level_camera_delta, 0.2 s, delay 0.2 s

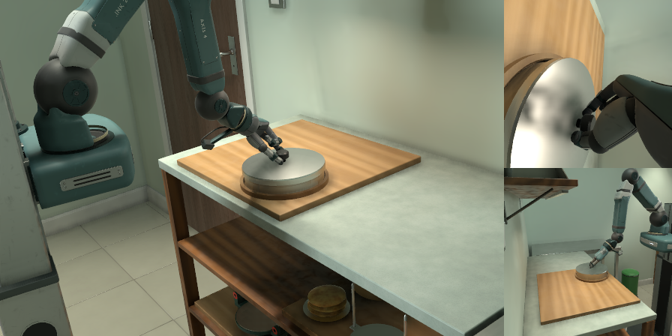R 16 522 1331, 60 79 -16, 26 0 97, 16, tips 15 25 124, 16 67 125, 6 45 63. Camera 606, -4 38 92, 99 10 0

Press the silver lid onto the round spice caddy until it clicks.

R499500500500500500510t500493500i499509500m500498509
